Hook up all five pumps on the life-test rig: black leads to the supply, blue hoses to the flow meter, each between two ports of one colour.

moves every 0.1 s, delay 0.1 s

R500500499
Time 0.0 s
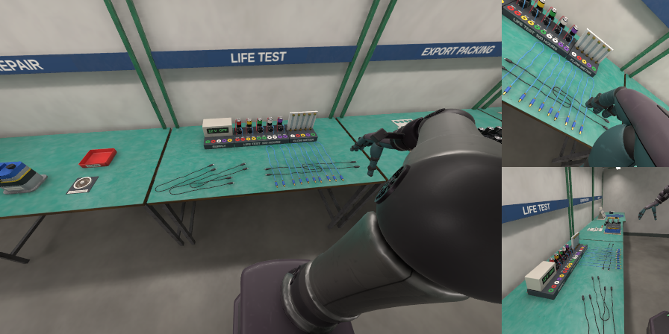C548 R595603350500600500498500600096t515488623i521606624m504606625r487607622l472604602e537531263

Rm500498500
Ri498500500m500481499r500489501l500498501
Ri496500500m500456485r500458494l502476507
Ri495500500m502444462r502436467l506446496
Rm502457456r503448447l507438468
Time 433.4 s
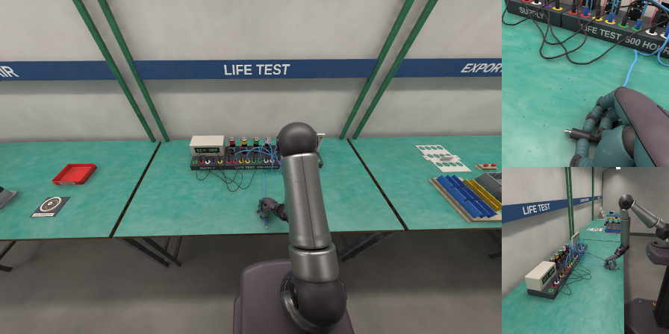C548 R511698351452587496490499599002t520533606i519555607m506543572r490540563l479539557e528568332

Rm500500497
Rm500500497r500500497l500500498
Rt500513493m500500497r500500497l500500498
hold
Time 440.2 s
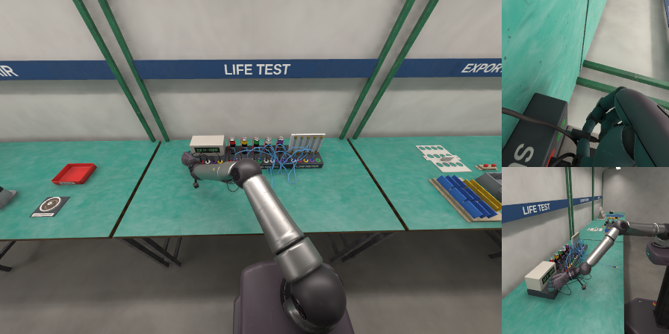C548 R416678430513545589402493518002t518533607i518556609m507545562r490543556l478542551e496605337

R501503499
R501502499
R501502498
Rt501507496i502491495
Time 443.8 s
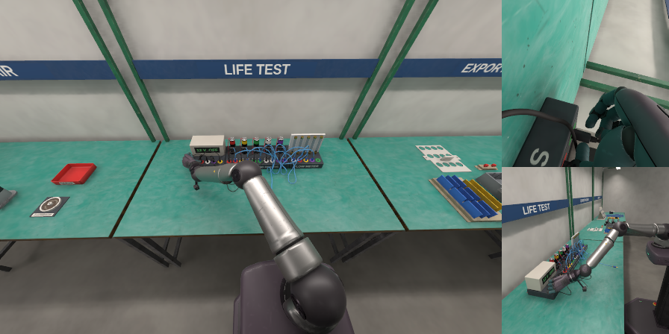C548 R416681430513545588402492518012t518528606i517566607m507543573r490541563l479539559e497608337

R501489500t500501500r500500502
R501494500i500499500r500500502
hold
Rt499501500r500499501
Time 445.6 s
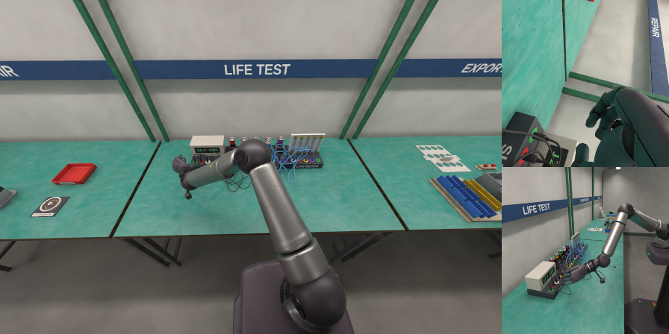C548 R416662404513545588402492518012t517528607i517566608m506544574r490540566l479539559e501581331

hold
hold
hold
B500497500
B500489500
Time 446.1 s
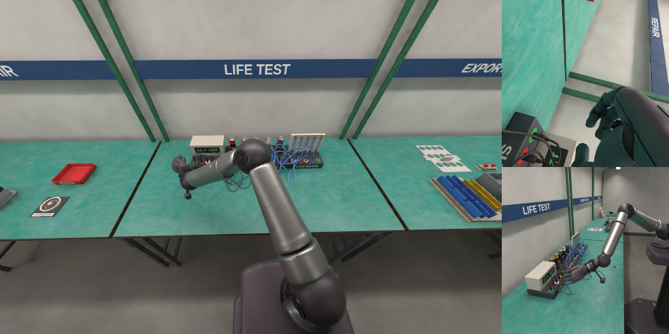C548 R416662404513545588402492518012t517528607i517566608m506544574r490540566l479539559e501580331

B500477500
B500465501
B500455501
B500447500
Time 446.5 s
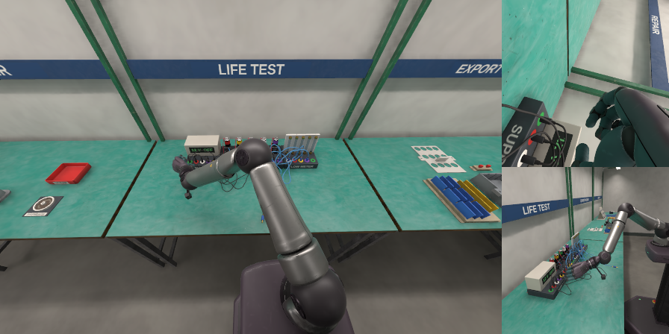C548 R417662404513545588402492518012t517528607i517566608m506544574r490540566l479539559e500580331

B500442500
B500438501
B500435501
B500435501
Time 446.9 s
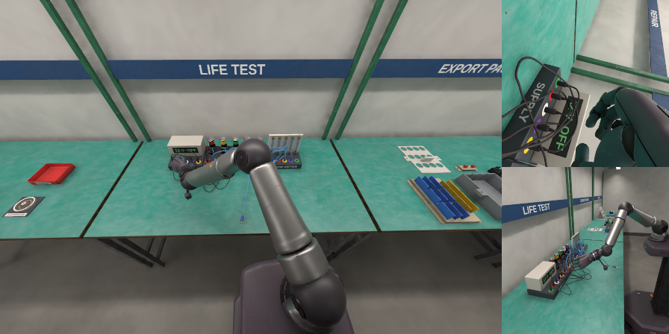C548 R416662404513545588402492518012t517528607i517566608m506544574r490540566l479539559e498580331

B500438501
B500444500
B500450500
B500459500
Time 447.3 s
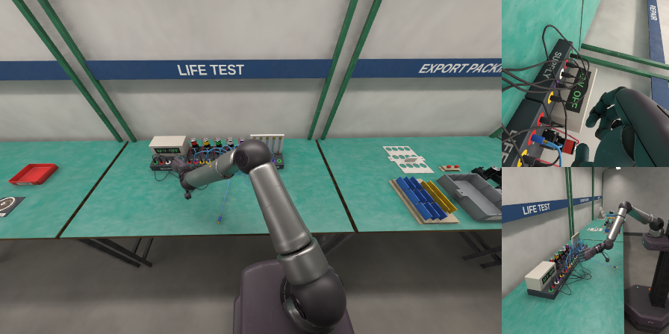C548 R416662404513545588402492518012t517528607i517566608m506544574r490540566l479539559e498581331

B500469501
B500480500
B500491500
hold
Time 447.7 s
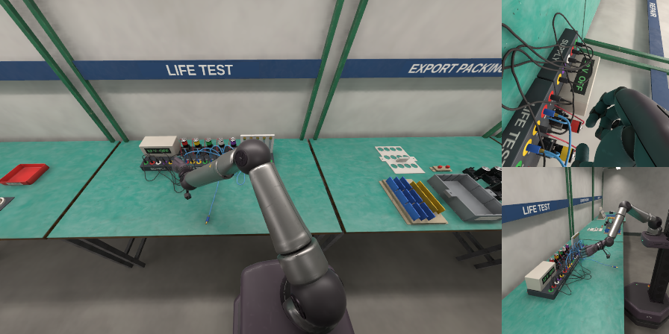C548 R416662404513545588402492518012t517528607i517566608m506544574r490540566l479539559e500581331

hold
hold
hold
hold
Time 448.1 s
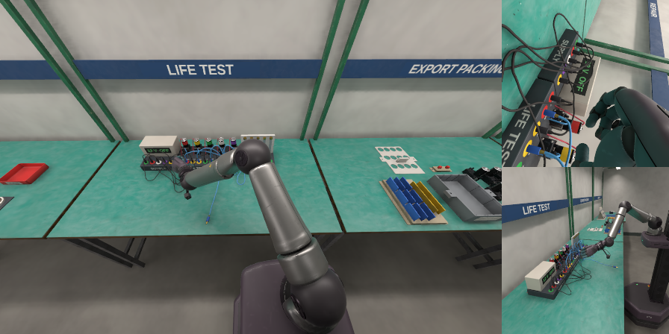C548 R416662404513545588402493518012t517528607i517566608m506544574r490540566l479539559e501581331

hold
hold
R501486499
R501472499
R501459499
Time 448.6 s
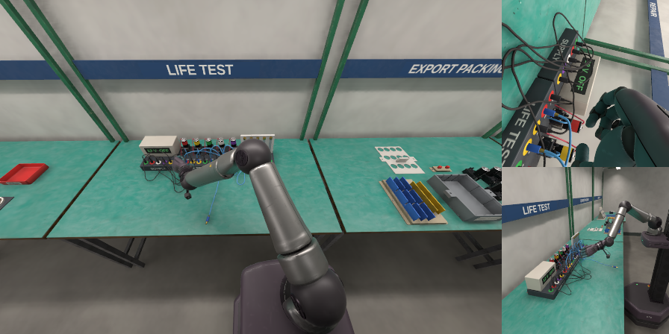C548 R416661404513545588402493518012t517528607i517566608m506544574r490540566l479539559e501580330

R501457498
R501469499
R501483499
hold
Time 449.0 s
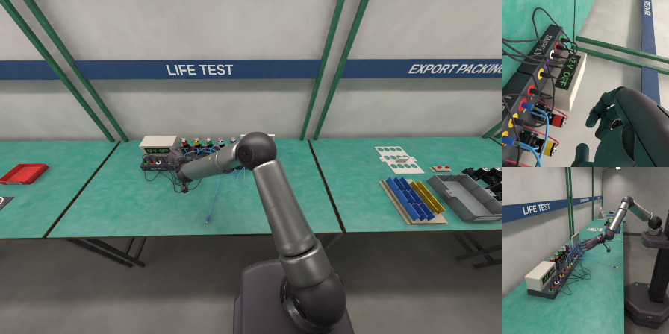C548 R416648404513545588402492518012t517528607i517566608m506544574r490540566l479539559e503571326

hold
hold
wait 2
R501500499
R501504497498499500500
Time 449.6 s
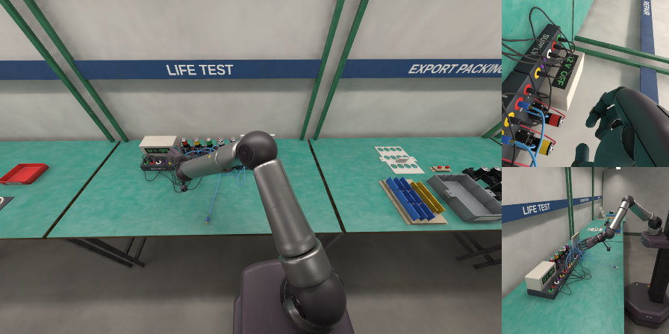C548 R416647404513545588402492518012t517528607i517566608m506544574r490540566l479539559e504571326

R501510495494497501500
R501519491490495501500e502501502
R502528487485493502500e502501502
R503536481480492502500e503501502
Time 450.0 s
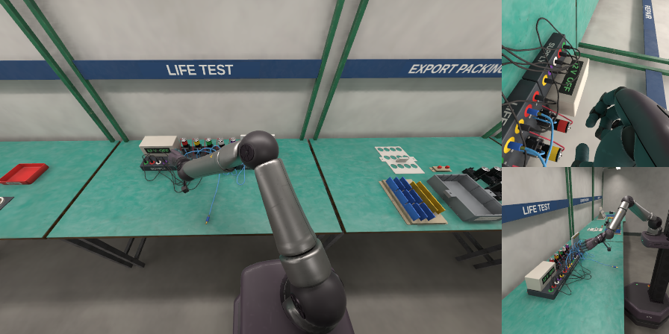C548 R416652402509552585401493515012t517528607i517566608m506544574r490540566l479539559e504571327

R507542474475491502500e505502504
R510545467471490502500e507502504
R515547460467490501500
R519546454464491501500
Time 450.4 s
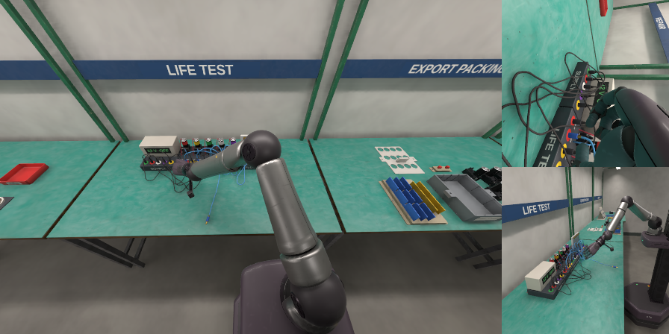C548 R417667392499575566400493506012t517528607i517566608m506544574r490540566l479539559e506571328

R524542448461492500500e507503505
R529536444459493499500e507502504
R533528442459494498500e506502504
R536521442460496497500e507502504
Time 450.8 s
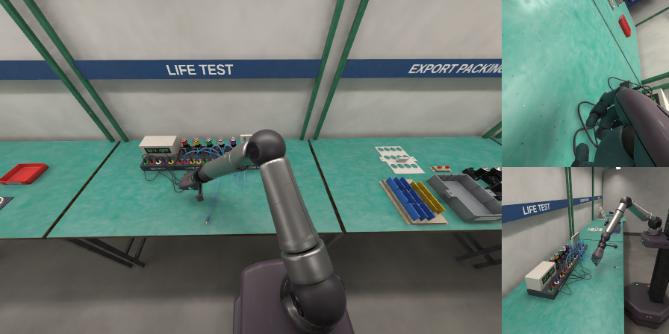C548 R425683372494597525400494499012t517528607i517566608m506544574r490540566l479539559e509572329

R536513444462497496500e506502504
R535506449465497495500e505503504
R532500455468497495500
R528497463473498496500
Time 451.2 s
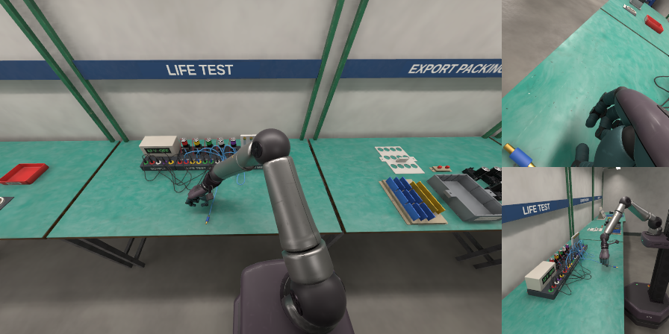C548 R437688352497598480400497497012t517528607i517566608m506544574r490540566l479539559e512573331

R523495471479499496500
R517495479485499497500
R510496487491499498500
R505498494
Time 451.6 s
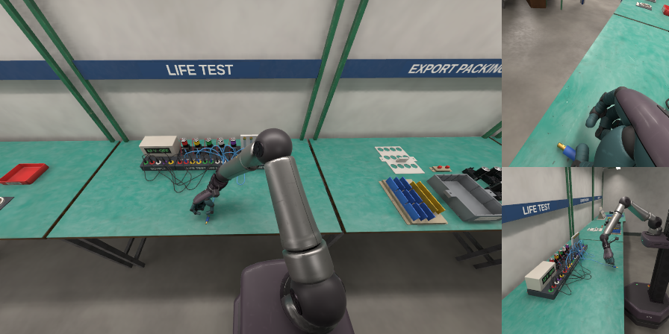C548 R444686341501590457400500496012t517528607i517566608m506544574r490540566l479539559e514573331

hold
R501500499499500500500
hold
R501499499
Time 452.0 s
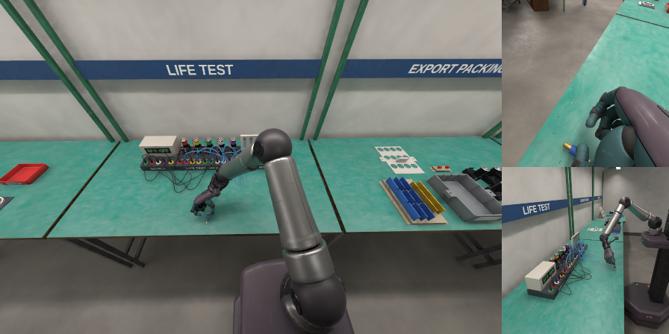C548 R445686340502589455400500496012t517528607i517566608m506544574r490540566l479539559e514573332

R502500500500502500500
R505502500500507500500
R508507501500513500500
R509513501501515500500
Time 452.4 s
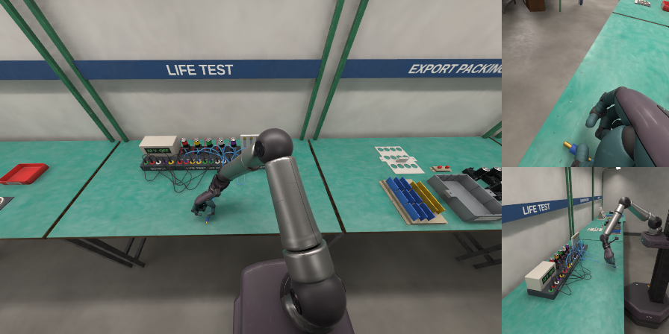C548 R445686340500589454400500500012t517528607i517566608m506544574r490540566l479539559e514573332

R508519500501514500500
R504523499500509501500e510516512
R502524500e506520513
R501521500e503519511
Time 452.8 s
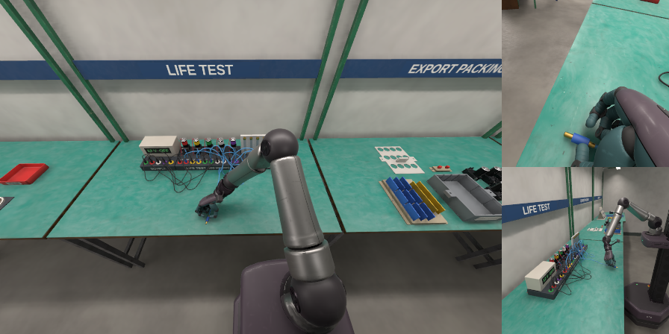C548 R447693341493589455401500515012t517528607i517566608m506544574r490540566l479539559e519575334

R501515499
R501508499
hold
Rt500504500i501495500
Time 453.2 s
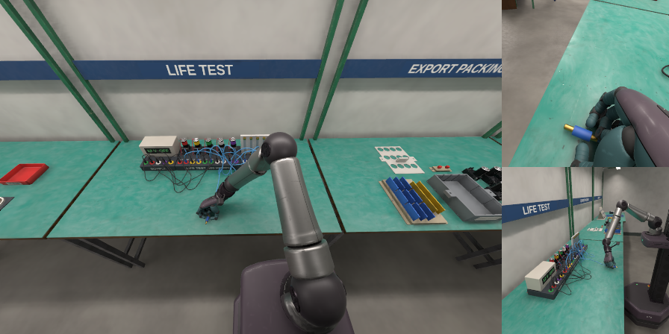C548 R447698341492589455401499516012t518528606i517566607m506544574r490540566l479539559e519580337

hold
hold
Ri500495500
Rt499504500
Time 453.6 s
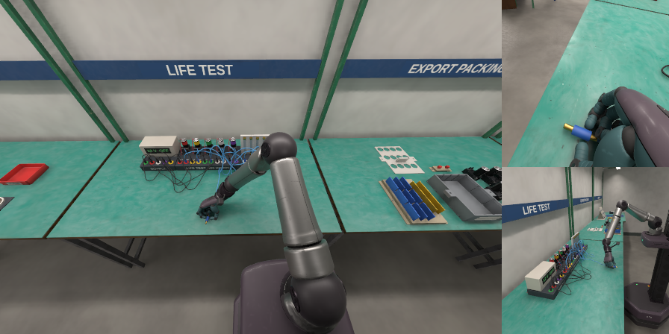C548 R447698341492589455401500516010t519529606i518563608m506544574r490540566l479539559e519580337

Ri500495500
Rt499498500i500495500
hold
Ri500495500
